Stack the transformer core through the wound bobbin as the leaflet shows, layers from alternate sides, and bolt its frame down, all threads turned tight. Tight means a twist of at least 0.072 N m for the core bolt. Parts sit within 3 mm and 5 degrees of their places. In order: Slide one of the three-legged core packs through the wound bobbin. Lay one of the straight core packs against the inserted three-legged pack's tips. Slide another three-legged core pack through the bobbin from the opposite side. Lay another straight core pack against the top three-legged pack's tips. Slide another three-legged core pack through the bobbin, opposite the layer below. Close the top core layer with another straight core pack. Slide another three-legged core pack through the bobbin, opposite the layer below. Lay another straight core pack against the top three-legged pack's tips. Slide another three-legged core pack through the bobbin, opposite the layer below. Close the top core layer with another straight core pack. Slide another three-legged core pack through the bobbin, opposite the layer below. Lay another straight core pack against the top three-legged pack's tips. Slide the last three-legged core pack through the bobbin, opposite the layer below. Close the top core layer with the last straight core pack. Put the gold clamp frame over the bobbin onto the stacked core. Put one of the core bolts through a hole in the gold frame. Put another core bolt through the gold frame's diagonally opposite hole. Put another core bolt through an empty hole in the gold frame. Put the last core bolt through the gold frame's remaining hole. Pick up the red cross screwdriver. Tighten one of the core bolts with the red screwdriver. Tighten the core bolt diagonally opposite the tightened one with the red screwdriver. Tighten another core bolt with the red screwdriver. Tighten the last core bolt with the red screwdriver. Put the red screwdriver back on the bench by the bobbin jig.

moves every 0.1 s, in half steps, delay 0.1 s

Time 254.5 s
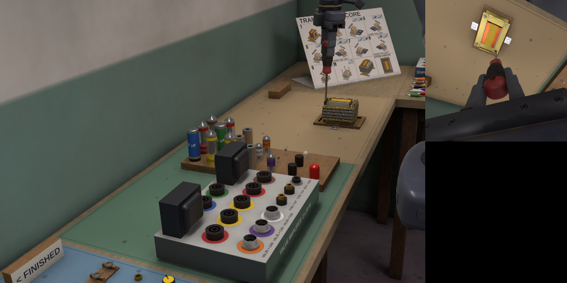C522 R580578600497600499510500400031e604495522

R501500498500526500500
hold
hold
R501500498500536500500
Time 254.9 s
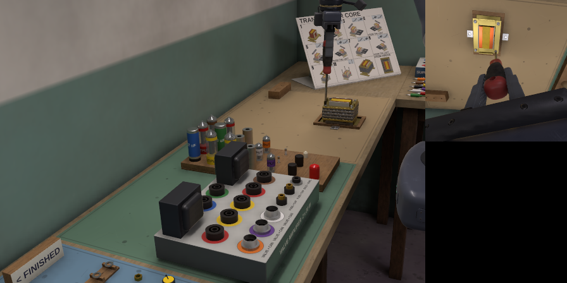C522 R580578600497600500490500401031e604495522

R501502498498570501500
R499502498498582501500
R499500498498580499500
R499500498500552500500
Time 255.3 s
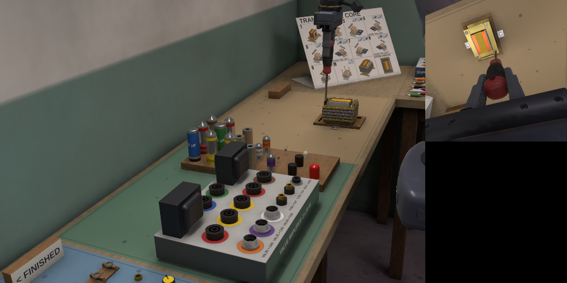C522 R580578600497600501447500415032e604494521

R501500498500526500490
R501500498500512500490
R499500498500508500490
hold
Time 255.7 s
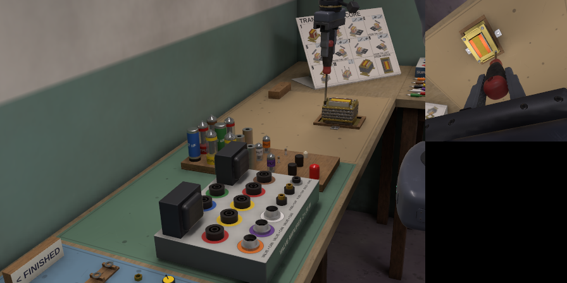C522 R580578600498600502435500424033e604494521

hold
R502488499500490500500
R502476499500468500500
R504468501500440500500
